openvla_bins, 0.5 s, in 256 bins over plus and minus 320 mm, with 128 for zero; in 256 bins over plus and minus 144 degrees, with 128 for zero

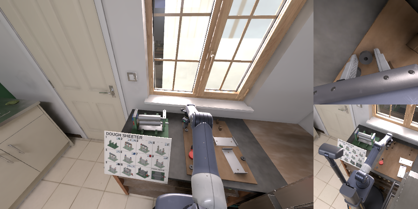R 277 203 997, 0 79 61, 71 -43 55, 40. Base. Camera 798, 0 -79 -61

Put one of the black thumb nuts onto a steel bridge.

128 128 128 128 128 128 43 128 128 128
